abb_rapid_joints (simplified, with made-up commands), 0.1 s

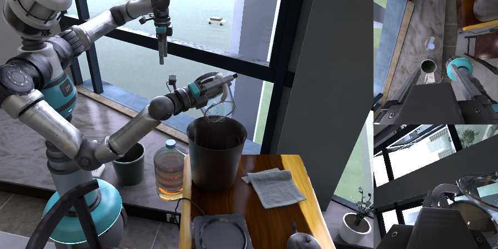R joints 41 9 -12 92 51 -35 92, 634 -38 414, 82 55 15, -15 45 -88, 16. L joints 114 67 -92 101 103 -108 35, 371 312 348, 0 0 -100, 0 -100 0, 80. Torso joints 139. Camera 582 -824 780, -8 82 -56, 100 10 0
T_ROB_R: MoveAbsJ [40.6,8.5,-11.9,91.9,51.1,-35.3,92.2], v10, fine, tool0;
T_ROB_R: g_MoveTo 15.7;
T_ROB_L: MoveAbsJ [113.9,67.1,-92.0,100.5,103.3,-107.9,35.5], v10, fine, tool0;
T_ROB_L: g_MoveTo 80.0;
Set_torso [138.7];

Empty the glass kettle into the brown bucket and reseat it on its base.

T_ROB_R: MoveAbsJ [40.5,8.3,-11.7,92.0,51.0,-35.3,92.7], v40, fine, tool0;
T_ROB_R: g_MoveTo 0.1;
T_ROB_L: MoveAbsJ [114.0,67.1,-92.0,100.6,103.3,-107.9,35.5], v10, fine, tool0;
